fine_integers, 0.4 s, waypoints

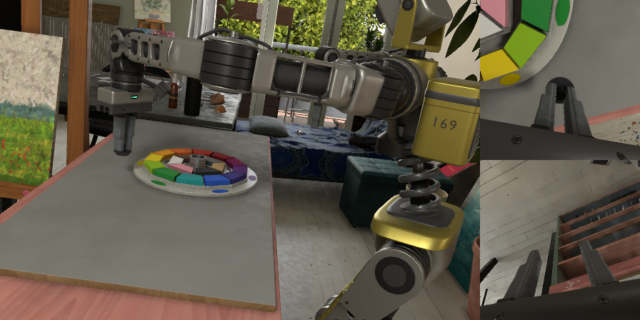R 355 -276 984, 0 0 -100, -33 94 0, 50. L 500 409 984, 0 1 -100, 3 100 1, 12. Base. Camera -202 1098 1266, 49 -82 -29, -83 -54 12
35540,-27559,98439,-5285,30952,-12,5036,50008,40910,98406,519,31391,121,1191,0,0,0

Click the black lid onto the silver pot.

35520,-27548,98457,-5285,30945,-18,5036,43442,30532,98409,6193,30853,0,845,-2,0,-3
